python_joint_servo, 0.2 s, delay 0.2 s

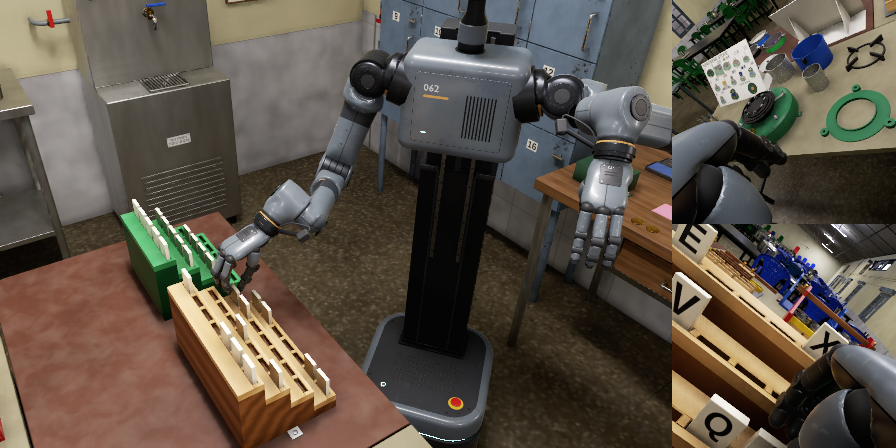R joints 0 18 -5 109 -20 -70 50, 559 -385 124, 21 -16 -96, 76 -59 27, 16, tips 17 30 124, 25 63 124, 6 63 124, -13 40 67. L joints 27 82 -7 133 69 -84 51, 519 277 380, 0 0 -100, -100 0 0, 96, tips 17 13 122, 29 -106 123, 6 -107 125, -18 -107 121. Torso joints 712. Camera 1431 130 954, -79 -26 -56, -32 95 1
right.servo_j([-0.002, 0.317, -0.092, 1.897, -0.354, -1.230, 0.871])
right.gripper.move(0.016)
right.move_thumb(0.017, 0.030, 0.124)
right.move_index(0.025, 0.063, 0.124)
right.move_middle(0.006, 0.063, 0.124)
right.move_ring(-0.013, 0.040, 0.067)
left.servo_j([0.466, 1.432, -0.121, 2.315, 1.211, -1.472, 0.891])
left.gripper.move(0.096)
left.move_thumb(0.017, 0.013, 0.122)
left.move_index(0.029, -0.106, 0.123)
left.move_middle(0.006, -0.107, 0.125)
left.move_ring(-0.018, -0.107, 0.121)
torso.move(0.712)

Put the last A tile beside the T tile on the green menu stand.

right.servo_j([-0.016, 0.309, -0.098, 1.865, -0.372, -1.188, 0.892])
right.gripper.move(0.002)
right.move_thumb(0.017, 0.037, 0.124)
right.move_index(0.025, 0.056, 0.124)
right.move_middle(0.006, 0.054, 0.124)
right.move_ring(-0.013, 0.041, 0.066)
